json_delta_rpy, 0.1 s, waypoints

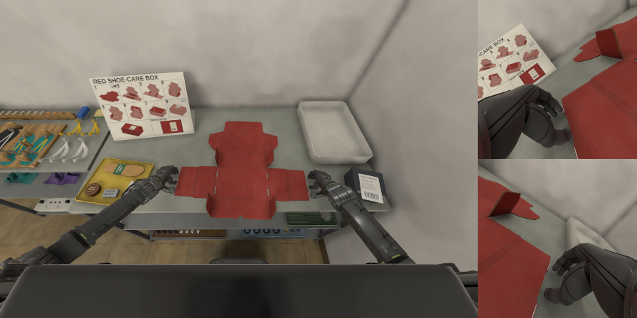R 469 -318 17, 23 14 -96, 97 -14 21, 30, tips 12 18 105, 18 61 105, 4 61 105, -11 61 102, -23 63 92. L 493 285 17, 22 -16 -96, -98 -5 -21, 30, tips 12 -18 104, 18 -61 105, 3 -61 106, -10 -61 102, -23 -63 92. Base. Head 0 56. Camera 124 0 713, 56 0 -83, 0 -100 0

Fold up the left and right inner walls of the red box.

{"right": {"position": {"x": 0.2, "y": 15.1, "z": 21.2}, "rotation": {"roll": 0.0, "pitch": 0.1, "yaw": 0.0}, "grip": 0.38, "thumb": {"thumb_x": 0.5, "thumb_y": -0.9, "thumb_z": 0.1}, "index": {"index_x": 0.8, "index_y": -0.2, "index_z": -0.2}, "middle": {"middle_x": 0.4, "middle_y": 0.1, "middle_z": -0.1}, "little": {"little_x": 0.0, "little_y": -0.3, "little_z": 0.0}}, "left": {"position": {"x": -1.2, "y": -14.8, "z": 22.1}, "rotation": {"roll": 0.0, "pitch": 0.1, "yaw": 0.0}, "grip": 0.38, "thumb": {"thumb_x": -0.2, "thumb_y": -0.1, "thumb_z": 0.1}, "index": {"index_x": 0.8, "index_y": 0.9, "index_z": 0.0}, "middle": {"middle_x": -0.1, "middle_y": 0.3, "middle_z": -0.7}, "ring": {"ring_x": 0.0, "ring_y": 0.1, "ring_z": 0.0}, "little": {"little_x": 0.1, "little_y": -0.1, "little_z": 0.0}}, "base": {"forward": 0.0, "left": -0.1, "turn_left": 0.0}, "head": {"pan": 0.1, "tilt": -0.1}}
